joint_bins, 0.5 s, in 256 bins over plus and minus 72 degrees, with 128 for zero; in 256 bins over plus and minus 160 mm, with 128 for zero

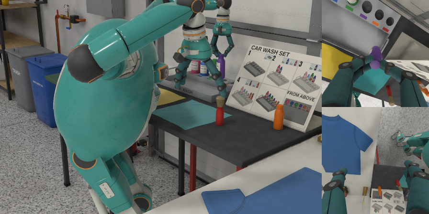R joints -48 92 97 115 -60 103 66, 289 -429 1115, 14 17 -98, -77 63 0, 126, tips 0 -75 146, 12 74 147, -12 74 147. L joints 93 100 -65 105 -74 93 3, 433 415 1015, 0 -1 -100, 91 -42 0, 14, tips 0 18 144, 12 -11 145, -12 -16 146. Torso joints 437. Base. Camera 218 -1568 1468, -3 94 -34, 100 3 -1

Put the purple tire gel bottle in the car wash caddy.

128 128 128 128 128 128 128 255 128 128 128 128 128 128 128 128 128 117 128 124 93 125 123 139 0 128 128 128 128 128 128 128 128 128 128 128 128 128
